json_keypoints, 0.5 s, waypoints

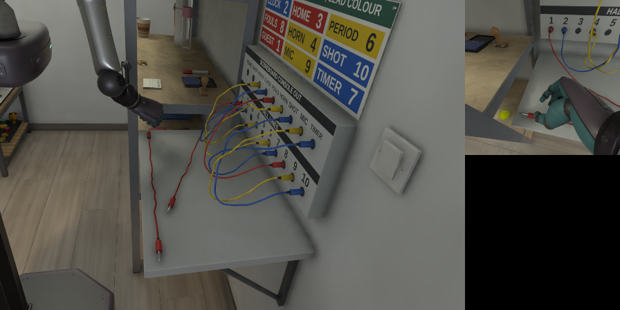R 403 277 86, 1 58 -82, 99 -11 -7, 13, tips 15 27 124, 15 67 126, 7 43 74, -10 40 66, -21 39 59. Base. Camera 350 -807 607, 28 81 -51, 96 -25 13
{"arm": {"points": [401.9, 207.7, 184.5, 386.5, 278.5, 87.5, 418.7, 274.9, 85.2], "thumb": [15.0, 27.3, 124.1], "index": [15.3, 66.6, 125.6], "middle": [6.6, 43.1, 73.6], "ring": [-9.7, 40.4, 66.2], "little": [-21.4, 39.2, 59.4]}, "base": [0.0, 0.0, 0.000]}

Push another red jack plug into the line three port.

{"arm": {"points": [398.9, 214.9, 145.4, 382.1, 283.4, 47.0, 414.7, 283.4, 46.8], "thumb": [15.3, 26.6, 124.9], "index": [15.3, 66.3, 125.5], "middle": [6.6, 43.2, 73.5], "ring": [-9.8, 40.5, 65.4], "little": [-21.0, 39.3, 58.8]}, "base": [0.2, 0.0, 0.000]}
